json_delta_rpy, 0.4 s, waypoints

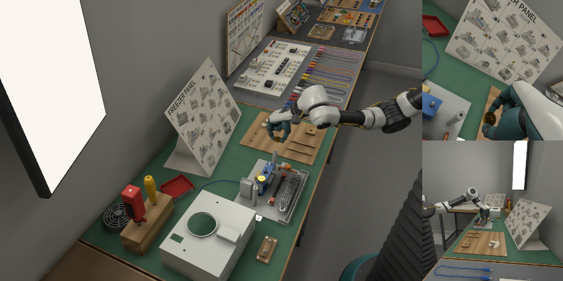R 480 -443 109, 0 0 -100, 62 -78 0, 11, tips 15 28 125, 16 63 126, 7 44 66, -10 41 59, -22 41 54. Base. Camera 994 415 927, -22 -73 -64, -95 32 -3

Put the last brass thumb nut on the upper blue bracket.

{"arm": {"position": {"x": 65.8, "y": 75.3, "z": -4.3}, "rotation": {"roll": -0.3, "pitch": -0.1, "yaw": 6.1}, "grip": 0.00, "thumb": {"thumb_x": 1.1, "thumb_y": 5.4, "thumb_z": -1.1}, "index": {"index_x": 0.7, "index_y": -5.8, "index_z": -1.4}, "middle": {"middle_x": -0.1, "middle_y": 0.0, "middle_z": -0.1}, "ring": {"ring_x": 0.7, "ring_y": -0.3, "ring_z": 0.5}, "little": {"little_x": 0.7, "little_y": 0.2, "little_z": -0.5}}, "base": {"forward": 0.1, "left": -0.1, "turn_left": 0.0}}
